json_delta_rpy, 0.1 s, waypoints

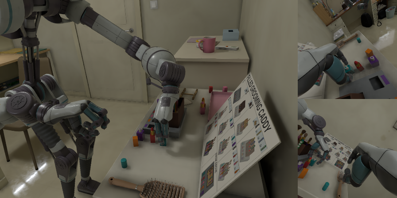R 529 -341 162, 66 6 -75, 74 6 67, 10, tips 24 37 134, 26 80 135, 9 54 93. L 680 -160 41, 0 0 -100, -8 100 0, 24, tips 21 -27 153, 22 -89 155, 9 -54 93. Base. Camera 864 -794 528, -31 84 -44, 95 31 -7

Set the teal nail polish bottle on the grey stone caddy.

{"right": {"thumb": {"thumb_x": 0.1, "thumb_y": -0.7, "thumb_z": 0.1}, "middle": {"middle_x": -0.2, "middle_y": 0.1, "middle_z": 0.3}}, "left": {"position": {"x": -0.1, "y": -0.1, "z": 0.4}, "rotation": {"roll": 0.0, "pitch": -0.1, "yaw": 0.0}, "grip": 0.13, "thumb": {"thumb_x": 0.0, "thumb_y": -6.0, "thumb_z": 0.0}, "index": {"index_x": 0.0, "index_y": 5.0, "index_z": 0.0}, "middle": {"middle_x": 0.0, "middle_y": 0.1, "middle_z": 0.0}}, "base": {"forward": -0.4, "left": -0.6, "turn_left": 0.0}}
